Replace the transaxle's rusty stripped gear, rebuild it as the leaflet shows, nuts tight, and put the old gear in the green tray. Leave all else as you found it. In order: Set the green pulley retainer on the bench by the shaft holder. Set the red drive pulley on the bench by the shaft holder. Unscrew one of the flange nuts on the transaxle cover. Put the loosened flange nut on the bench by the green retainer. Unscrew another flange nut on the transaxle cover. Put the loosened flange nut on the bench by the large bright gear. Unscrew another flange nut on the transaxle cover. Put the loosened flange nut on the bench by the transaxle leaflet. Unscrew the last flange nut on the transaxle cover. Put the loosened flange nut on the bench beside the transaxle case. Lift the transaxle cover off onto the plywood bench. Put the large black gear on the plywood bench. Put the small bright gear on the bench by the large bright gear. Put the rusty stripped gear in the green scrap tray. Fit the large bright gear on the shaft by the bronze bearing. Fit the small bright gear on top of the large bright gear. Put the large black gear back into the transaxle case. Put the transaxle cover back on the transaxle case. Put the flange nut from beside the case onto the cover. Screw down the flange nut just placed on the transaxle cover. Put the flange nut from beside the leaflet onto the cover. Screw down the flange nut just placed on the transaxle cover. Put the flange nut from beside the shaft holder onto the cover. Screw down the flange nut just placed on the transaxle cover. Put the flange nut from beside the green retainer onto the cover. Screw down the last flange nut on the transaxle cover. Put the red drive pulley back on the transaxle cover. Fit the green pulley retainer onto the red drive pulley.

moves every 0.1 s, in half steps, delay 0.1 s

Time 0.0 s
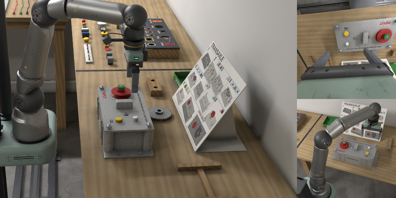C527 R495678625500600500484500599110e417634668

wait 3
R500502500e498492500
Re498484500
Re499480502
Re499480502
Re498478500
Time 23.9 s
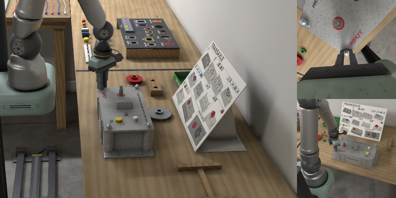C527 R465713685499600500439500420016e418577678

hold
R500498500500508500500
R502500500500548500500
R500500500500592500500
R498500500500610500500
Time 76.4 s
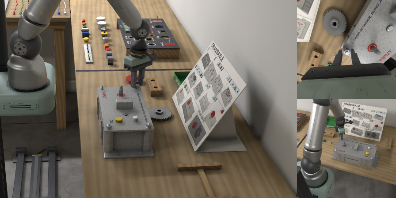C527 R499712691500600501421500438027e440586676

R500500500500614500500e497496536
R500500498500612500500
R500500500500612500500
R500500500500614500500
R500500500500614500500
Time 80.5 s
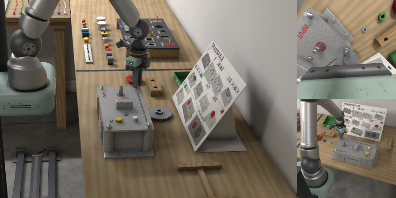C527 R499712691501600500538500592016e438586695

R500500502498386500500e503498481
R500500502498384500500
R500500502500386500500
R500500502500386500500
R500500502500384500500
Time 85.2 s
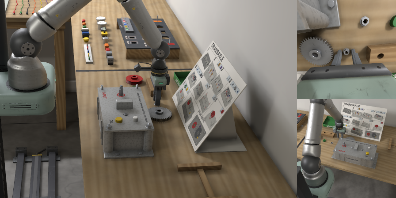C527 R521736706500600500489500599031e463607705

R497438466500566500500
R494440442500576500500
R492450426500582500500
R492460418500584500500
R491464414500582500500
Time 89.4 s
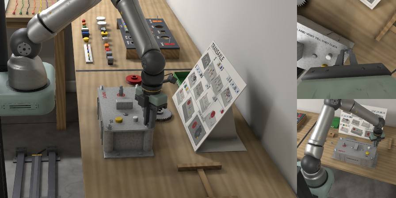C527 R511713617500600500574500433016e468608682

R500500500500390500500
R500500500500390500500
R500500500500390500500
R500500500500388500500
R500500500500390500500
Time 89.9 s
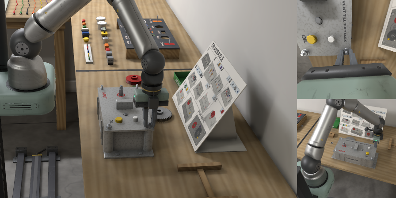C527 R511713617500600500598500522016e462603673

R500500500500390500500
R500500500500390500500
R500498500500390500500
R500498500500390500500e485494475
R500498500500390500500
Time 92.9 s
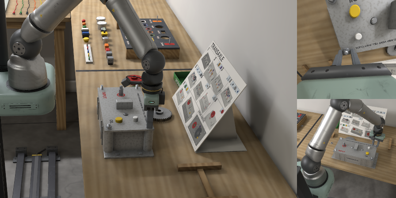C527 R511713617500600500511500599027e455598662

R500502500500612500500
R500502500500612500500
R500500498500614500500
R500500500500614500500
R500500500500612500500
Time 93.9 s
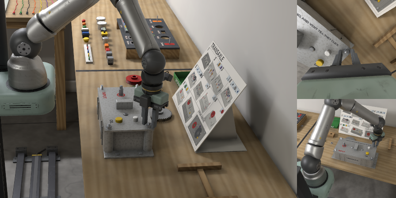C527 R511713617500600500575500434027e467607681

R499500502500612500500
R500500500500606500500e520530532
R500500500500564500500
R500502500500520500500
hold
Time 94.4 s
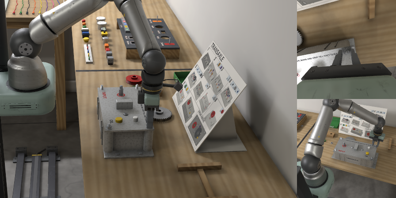C527 R511712617500600500503500400027e472614688

R500500500500500500500
hold
R500500500500500500473
hold
hold
hold
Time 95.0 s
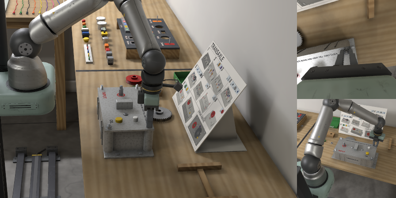C527 R511712617500600500502500400016e472614688

R500500500500492500500
R500500500500452500500
R500500500500408500500
R500500500500390500500
R500500500500386500500
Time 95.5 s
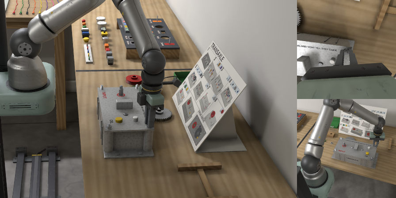C527 R511712617500600500548500412016e470611685

R500500500500386500500
R500500500500388500500e481478472
R500500500500388500500
R500500500500386500500
R500500500500386500500
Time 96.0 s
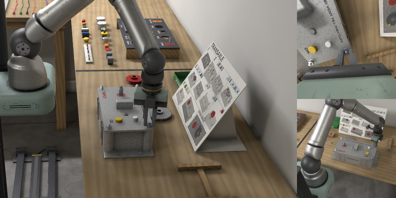C527 R511712617500600499600500502016e464604677

R500500500500388500500
R500500500500388500500
R500500500500386500500
R500500500500386500500
R500500500500388500500e485494473
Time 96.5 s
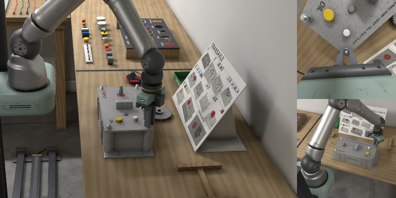C527 R511712617500600500554500584016e458599667

R500500500500388500500
R500500500500386500500
R500500500500386500500
R500500500500388500500
R500500502498388500500
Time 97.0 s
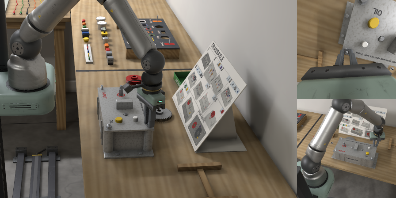C527 R511712617500600500441500581016e453598658

R500500502498386500500
R500500502500386500500
R500500500500386500500
R500500500500386500500
R500500502500396500511
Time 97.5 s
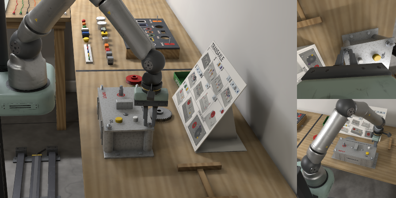C527 R511712617500600500401500485016e448597649

R500500502500436500500
R502500501500478500500
hold
R500500498500510500500
R498500500500550500500e511498520
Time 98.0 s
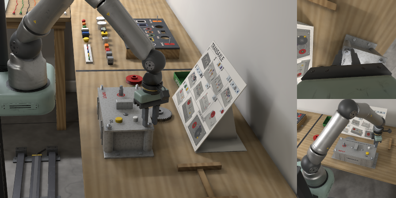C527 R511712617500600500414500448027e446598645

R500500500500592500500
R500500500500610500500
R500500498500612500500
R500500500500614500500
R500500502500614500500
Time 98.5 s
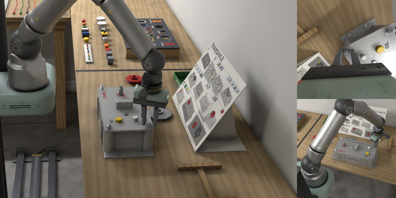C527 R511712617500600500406500535027e449597652

R500500500500614500500
R500500500500612500500
R500502500500612500500
R500502500500614500500e521508536
R500500500500614500500
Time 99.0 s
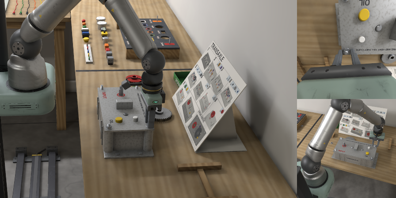C527 R511712617500600500488500599027e454598660

R500498500500612500500
R500500498502612500500
R500502500500612500500
R500500500500614500500
R499500502500614500500
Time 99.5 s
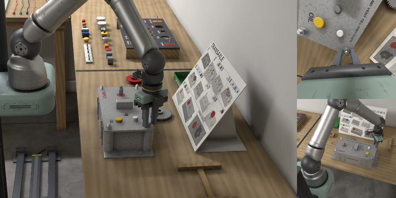C527 R511712617500600500583500556027e460601669

R500500500500614500500e524518537
R500500500500612500500
R500500500500612500500
R498502499500612500500
R500502500500612500500
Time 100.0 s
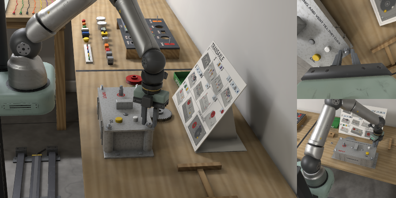C527 R511712617500600500588500453027e466606679

R500500500500614500500e523530535
R500500500500614500500
R500500500500606500500
R500500500500566500500
hold
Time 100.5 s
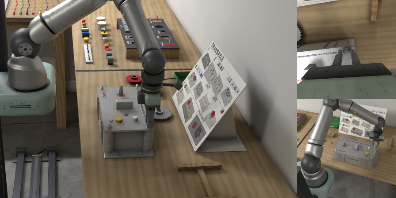C527 R511712617500600500506501400027e471613687

R500500500498502500500
hold
hold
R500502498500500500473
hold
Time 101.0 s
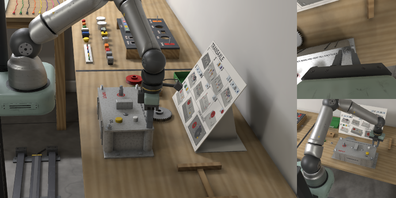C527 R511712617499600500502500400027e472614688

R500500500
hold
R500500500500492500500
R500500500500452500500
R500500500500408500500
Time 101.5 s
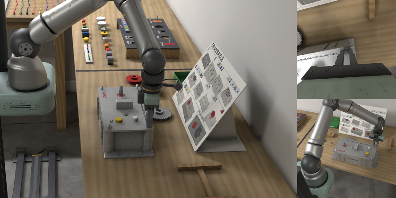C527 R511712617499600500510500400016e472614688

R500500500500390500500
R500500500500386500500e481476472
R500500500500386500500
R500500500500386500500
R500500500500386500500
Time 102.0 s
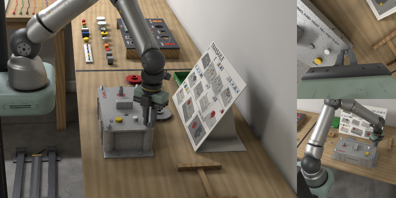C527 R511712617500600499586500449016e466607680

R500500500500388500500
R500500500500388502500
R500500500500386502500
R500500500500386500500
R500500500500386500500
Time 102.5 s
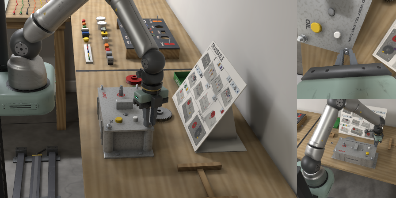C527 R511712617500600500585500553016e460601671

R500500500500388500500e485490473
R500500500500388500500
R500500500500386500500
R500500500500386500500
R500500500498388500500
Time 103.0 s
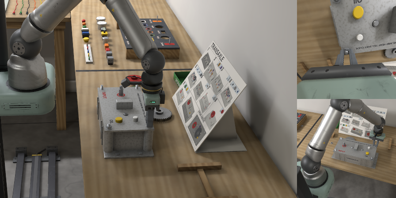C527 R511712617500600500481500598016e455598662

R500500500500386500500
R500500500500386500500
R500500500500388500500
R500500500500388500500
R500500500500386500500
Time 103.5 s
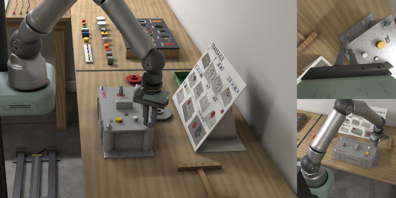C527 R511712617500600501404500529016e450597653

R500500500500386500500e486502477
R502500500500396500511
R502500500500436500500
R500500500
hold
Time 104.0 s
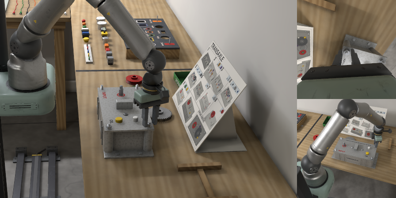C527 R511712617499600500414500449027e446598646

R500500502500508500500
R500500500500548500500
R500500500500592500500
R500500500500610500500
R500500500500614500500
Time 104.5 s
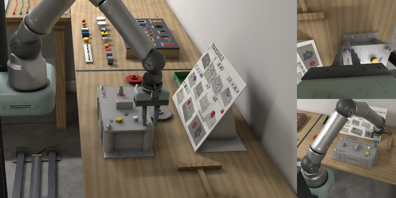C527 R511712617500600501400500493027e448597649

R500500500500614500500
R500500500500612500500
R500500500500612500500
R500500500500612500500
R500500500500614500500
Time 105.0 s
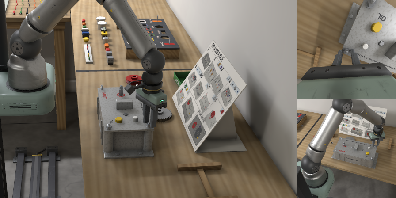C527 R511712617500600500447500585027e452597657

R500500500500614500500
R500500500500612500500e524508537
R500500500500612500500
R500502500500614500500
R498502499500614500500
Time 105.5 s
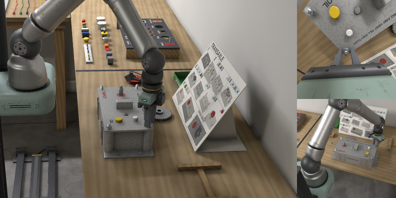C527 R511712617500600500551500586027e458599666

R500500500500612500500
R500500502502612500500
R500500500500614500500
R500500498500614500500
R500500500500612500500e523524535
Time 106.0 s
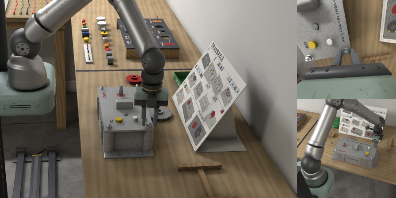C527 R511712617500600500600500505027e463603675

R498500500500612500500
R500500500500612500500
R500500500500614500500
R500502500500614500500
R500502500500604500500
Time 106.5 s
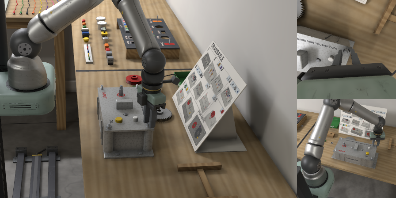C527 R511712617500600500550500414027e469610684

R500500500500564500500
R500500500500522500500
hold
hold
R500500500500500500473
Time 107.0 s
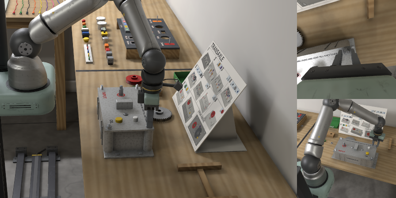C527 R511712617500600500502500400027e472613688

hold
hold
hold
R500500500500490500500e501502504
R500500500500450500500
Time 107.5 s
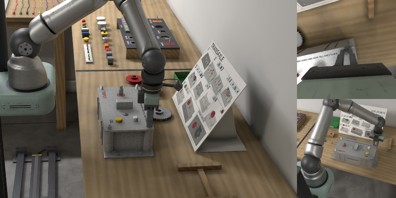C527 R511712617500600500503500400016e472613688

R500500500500408500500
R500500500500390500500
R500500500500388500500
R500500500500388500500
R500500500500386500500
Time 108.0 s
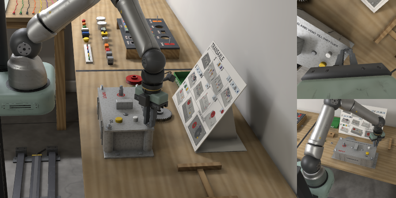C527 R511712617500600500580500440016e467608682

R500500500500386500500e481480472
R500500500500388500500
R500500500500386500500
R500500500500386500500
R500500500500388500500
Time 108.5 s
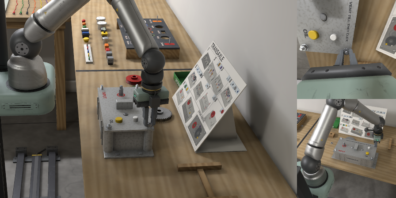C527 R511712617500600500590500544016e461602673

R500500500500388500500
R500500500500386500500
R500500500500386500500
R500500500500388500500
R500500500500388500500e485496475
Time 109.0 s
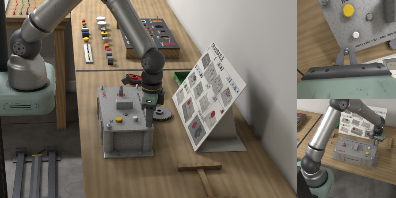C527 R511712617501600500503500600016e456598663

R500500500500386500500
R500500502498386500500
R500500502500386500500
R500500502500386500500
R500500500500388500500
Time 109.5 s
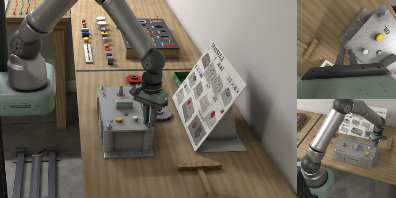C527 R511712617500600500413500549016e451597655

R500500502500388500500
R500500502500386500500
R500498502500394500511
R500498502500436500500
R500500500500478500500
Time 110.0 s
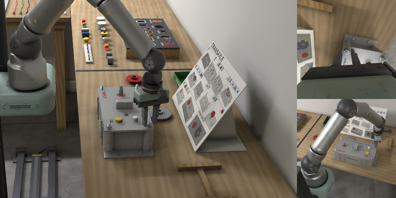C527 R511712617500600500413500451027e446597646

hold
R500502498500508500500
R500500498500550500500
R500500500500592500500
R500500502500610500500
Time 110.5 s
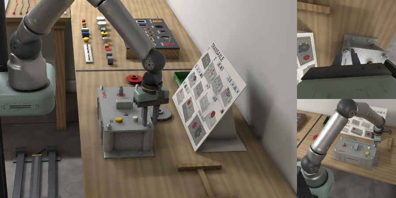C527 R511712617500600500407500462027e447597647

R500500500500614500500e520498536
R500500500500614500500
R500500500500614500500
R500500498500612500500
R500500500500614500500
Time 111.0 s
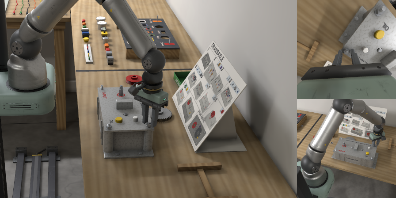C527 R511712617500600500423500564027e451597656

R500500500500612500500
R500500500500612500500
R500500500500614500500
R500500500500614500500e521510536
R500500500500614500500
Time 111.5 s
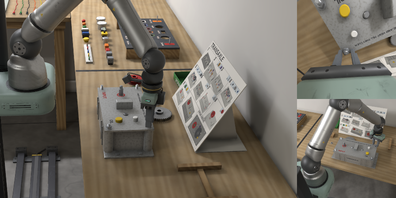C527 R511712617500600500521500598027e456598664

R500502500500612500500
R500500500500612500500
R500500500500612500500
R500500500500612500500
R498502500500614500500e524520537
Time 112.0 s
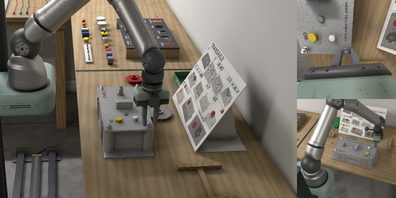C527 R511712617500600500596500527027e462602673

R500502500500614500500
R500500500500612500500
R500500498500614498500
R500500500500614500500
R498500500500612500500e523532533
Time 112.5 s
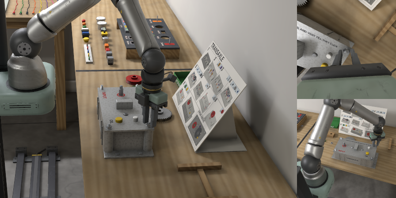C527 R511712617500600500559500420027e468608683

R500500500500604500500
R500500502500564500500
R500500500500522500500
hold
hold
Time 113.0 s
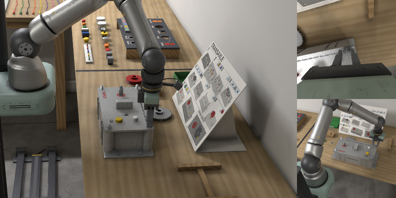C527 R511712617500600500502500400027e472614688

R500502498500500500473
hold
R500500500
hold
R500500500498492500500
R500500500498450500500
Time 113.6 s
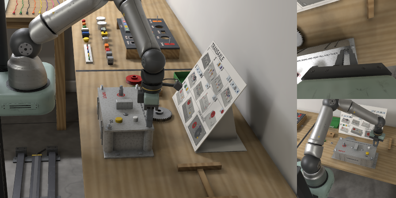C527 R511712617500600500502500400016e472614688

R500500500500406500500
R500500500500390500500
R500500500500386500500
R500500500500386500500e481476472
R500500500500386500500
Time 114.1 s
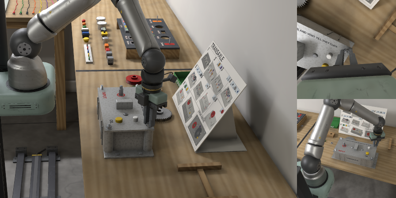C527 R511712617500600500574500433016e467607682

R500500502500386500500
R500500502500384500500
R500500502500384500500
R500500502500386500500
R500500502500386500500
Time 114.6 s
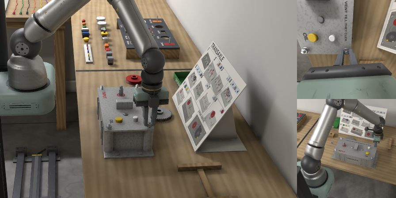C527 R511712617501600500593500536016e461601673

R500500502500386500500
R500498502500386500500
R500498500500386500500e483492475
R500498500498384500500
R500498500498384500500
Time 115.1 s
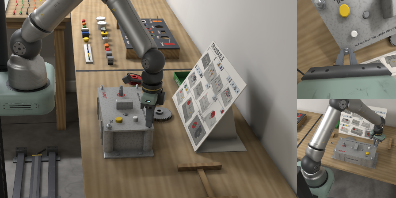C527 R511712617501600500511499599016e456598664

R500498500500386500500
R500498500500386500500
R500498500500386500500
R500498500500386500500
R500498500500386500500
